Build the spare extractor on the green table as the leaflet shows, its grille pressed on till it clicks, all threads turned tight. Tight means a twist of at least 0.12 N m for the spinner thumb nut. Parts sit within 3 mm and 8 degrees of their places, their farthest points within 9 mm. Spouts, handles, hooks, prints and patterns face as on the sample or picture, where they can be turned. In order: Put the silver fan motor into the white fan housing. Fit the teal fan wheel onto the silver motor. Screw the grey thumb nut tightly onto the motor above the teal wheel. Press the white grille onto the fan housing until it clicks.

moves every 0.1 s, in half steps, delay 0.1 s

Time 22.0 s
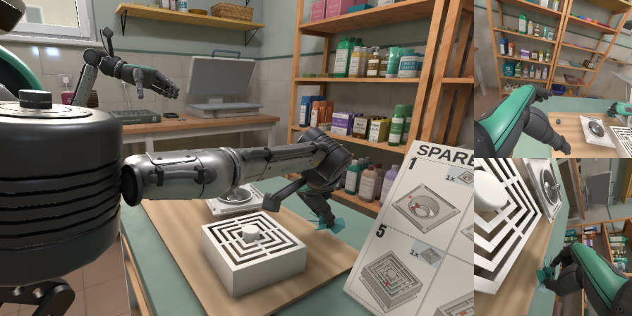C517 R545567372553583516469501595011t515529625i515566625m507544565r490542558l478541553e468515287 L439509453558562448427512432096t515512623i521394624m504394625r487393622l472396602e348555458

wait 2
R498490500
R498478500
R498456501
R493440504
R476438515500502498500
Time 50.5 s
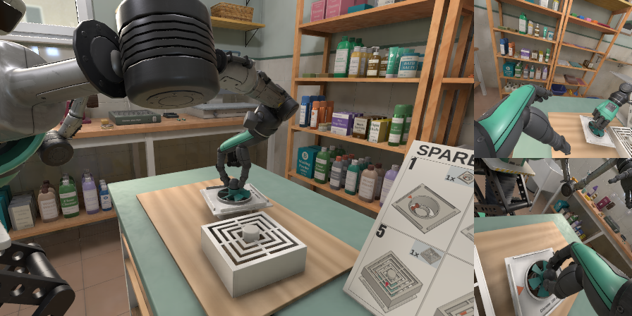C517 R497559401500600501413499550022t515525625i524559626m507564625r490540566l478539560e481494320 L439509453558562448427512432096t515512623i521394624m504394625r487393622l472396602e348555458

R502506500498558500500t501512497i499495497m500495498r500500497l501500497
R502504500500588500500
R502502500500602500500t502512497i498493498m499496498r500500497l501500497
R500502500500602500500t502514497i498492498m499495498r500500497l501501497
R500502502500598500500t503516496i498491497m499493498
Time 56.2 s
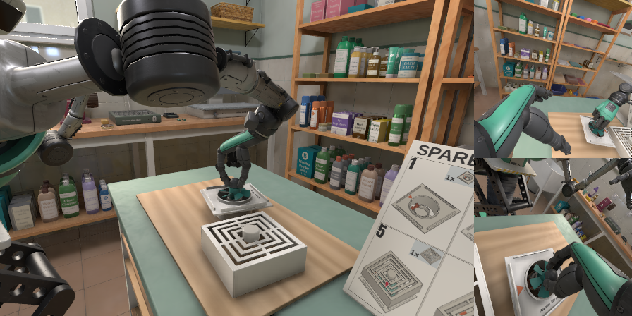C517 R497560401500600501412499548020t516526625i524557626m506565625r490540566l478539559e481493321 L439509453558562448427512432096t515512623i521394624m504394625r487393622l472396602e348555458

R500502500498522500500t500508498m500497499r500500499
R500504500500534500500t501513497i499497498m500495498r500500497l501501498
R500504500500560500500t501511498
R502504500500588500500t501510498i498495497r500500497l501501497
R502504500500602500500t502511497i498493497m500496499r500500497
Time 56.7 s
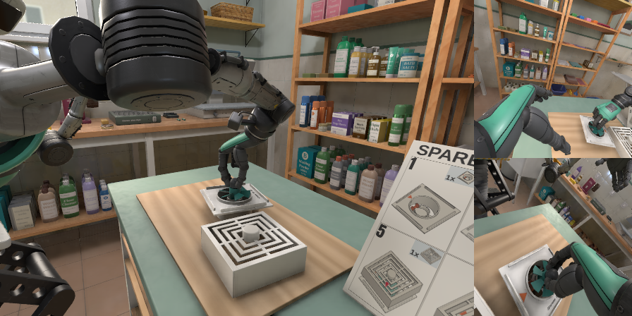C517 R497560401500600500433500574016t515529624i524557625m506563624r490540564l479540557e480494315 L439509453558562448427512433096t515512623i521394624m504394625r487393622l472396602e348555458

R500502502500602500500t502513496i498492497m500495498r500500497l500500498
R500502502500596500500t503516496i499491497m500493498r500500497l500500498e477534439
R501502504500592500500t503517495i498490497r500500497l500500498
R501502502502592500500t503518494i498490496m500492497l500501498
R501502502502590500500r500501497l500501498
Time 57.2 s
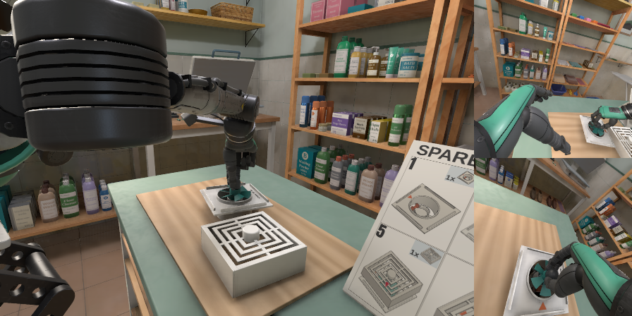C517 R497560401500600499512501599014t515530624i524556625m506563624r490540559l479540554e474501298 L439509453558562448427512433096t515512623i521394624m504394625r487393622l472396602e348555458

R502502500500590500500l500501498
R504502499498594500500
R504502499498600500500t502517495r500501499l500501499e516444553
R502502499500606500500
R502502499500610500500
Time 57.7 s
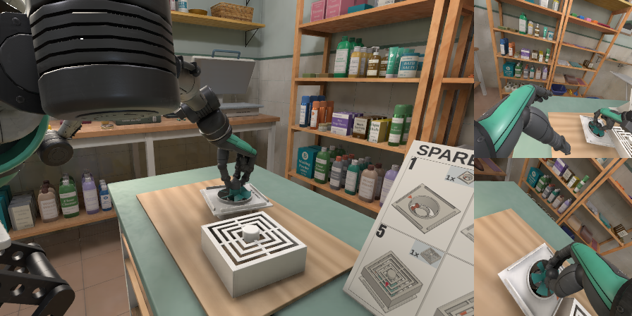C517 R497560401500600500581500559014t515531624i524556625m506563624r490541557l478542551e475495301 L439509453558562448427512432096t515512623i521394624m504394625r487393622l472396602e348555458

R502502499500612500500r499502499
R502502499500614502500
R500502498500614502500
R499502496500614502500
R499502496500612502500e500502595
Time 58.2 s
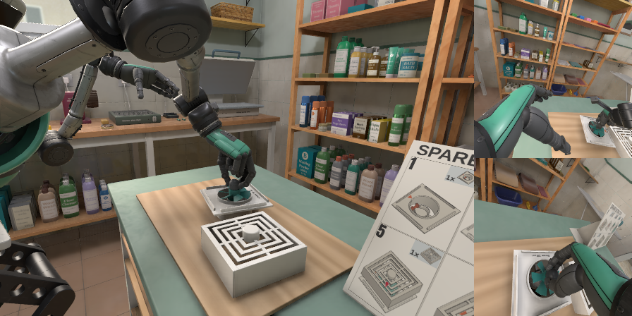C517 R498560401500600501594500465014t515530624i524556625m506563624r490543556l478542551e478480327 L439509454558562448427512432096t515512623i521394624m504394625r487393622l472396602e348555458

R499502498499612504500
R499504498499604504500
R498502500500582502500
R496502499500554502500
R498502500500526502500
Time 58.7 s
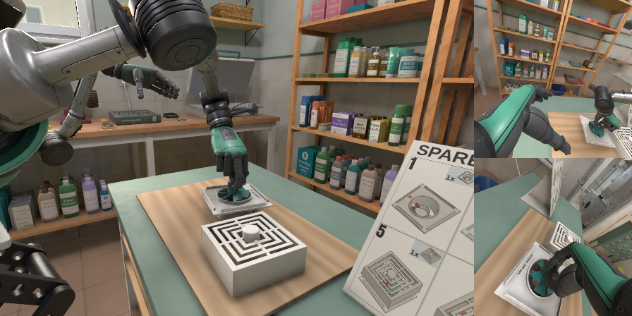C517 R498560400501600500536500407014t515530624i524556625m506563624r490543556l478542551e477482346 L440509453558562448427512432096t515512623i521394624m504394625r487393622l472396602e348555458

hold
hold
Rt503515495i498492497
R498500500t501506498i499497499m500497499
R498498500t500499500i500501500m500501500
R500498500502496500500i500501500
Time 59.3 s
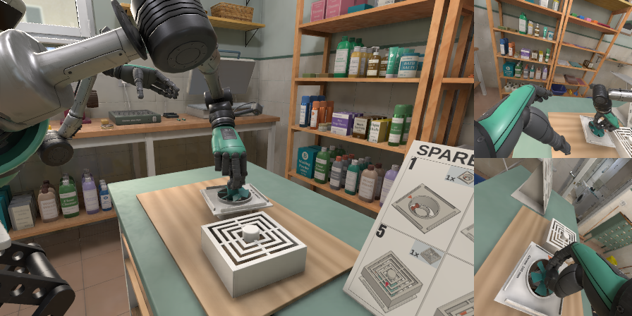C517 R498560400500600500529499404015t516530624i524556625m506563624r490543556l478542551e477482348 L439509453558562448427512432096t515512623i521394624m504394625r487393622l472396602e348555458

R500498500502478500500t500499500i500501500m500502500
R500498500500454500500t500498500i500502500m500502500
R500498500500422500500t500496500i500505500m500505500e504492458
R500498502500400500500t499493500i500512500m500506500r500499502l500500503
R500498502502388500500t499495500m500504501r500498506l501498505
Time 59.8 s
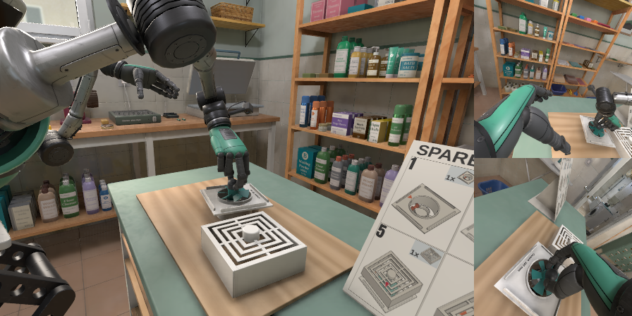C517 R498560400500600500557500418022t516526624i524560625m506567624r490543556l478542551e477481343 L439509454558562448427512432096t515512623i521394624m504394625r487393622l472396602e348555458

R500498502502386499500t500498500i499507500r500499504l501497506
R498500501500386498500r500499506l501498504
R498500501500386498500r500499505l500500502
R498500501500386500500r500498503l500500502
R498498500500386500500r500500502
